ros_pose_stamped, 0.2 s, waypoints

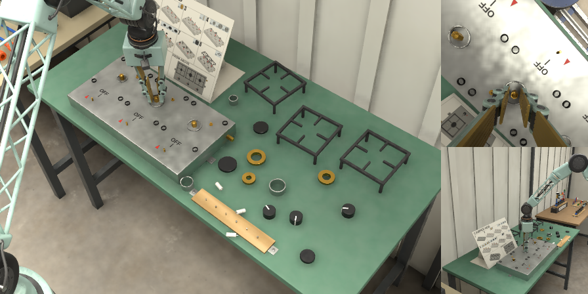R 804 307 87, 0 0 -100, -62 78 0, 25. Camera 22 -810 1435, 43 46 -78, 67 -74 -6
pose: {position: {x: 0.8037, y: 0.3069, z: 0.0867}, orientation: {x: 0.330, y: -0.944, z: -0.001, w: 0.001}}
gripper: {position: 0.0247}

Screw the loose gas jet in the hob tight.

pose: {position: {x: 0.8040, y: 0.3070, z: 0.0869}, orientation: {x: 0.488, y: -0.873, z: 0.000, w: 0.001}}
